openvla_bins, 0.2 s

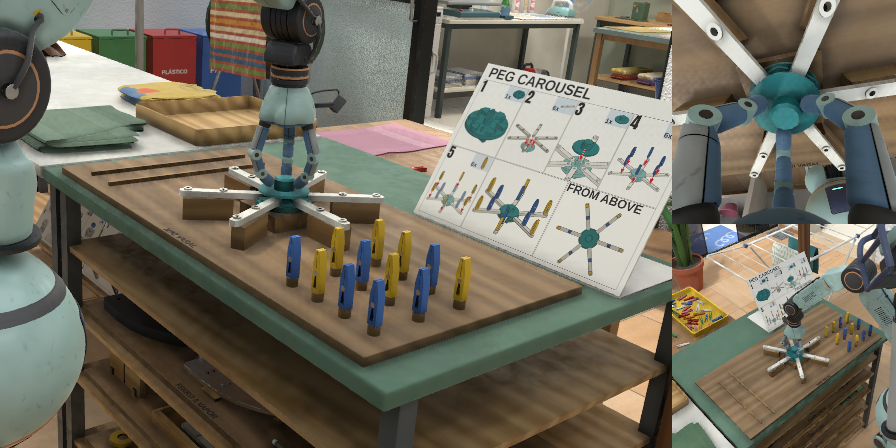R -83 -77 1358, -7 94 34, -4 34 -94, 38, tips 0 -28 146, 24 14 146, -23 13 147. Base. Camera 1302, 8 -94 -32

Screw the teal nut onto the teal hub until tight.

128 129 128 135 47 100 87 128 129 128 127 128 128 129 129 128 128 128 128
